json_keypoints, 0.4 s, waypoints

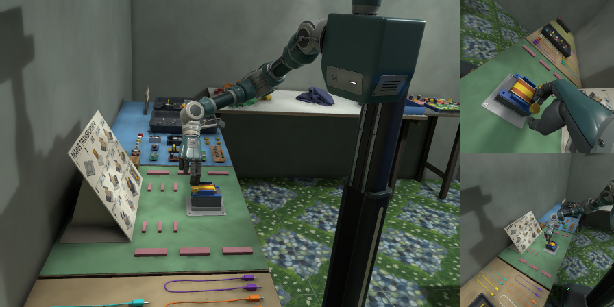R 393 -303 88, 4 0 -100, 35 94 1, 35, tips 15 22 124, 23 72 125, 6 72 125, -10 40 66, -22 39 59. Base. Camera 897 803 644, -47 -81 -35, -88 48 7
{"arm": {"points": [388.6, -302.6, 207.5, 383.3, -329.1, 87.3, 402.7, -277.0, 87.8], "thumb": [14.8, 21.7, 124.4], "index": [23.2, 72.3, 125.1], "middle": [6.2, 72.0, 125.5], "ring": [-9.9, 40.3, 66.1], "little": [-21.7, 38.8, 59.4]}, "base": [0.0, 0.0, 0.000]}

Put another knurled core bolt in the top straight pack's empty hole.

{"arm": {"points": [397.3, -346.0, 232.2, 388.2, -370.8, 111.9, 416.0, -322.6, 112.7], "thumb": [14.9, 21.5, 124.4], "index": [23.2, 72.9, 125.1], "middle": [6.2, 72.2, 125.5], "ring": [-9.9, 40.3, 66.2], "little": [-21.5, 38.8, 59.4]}}
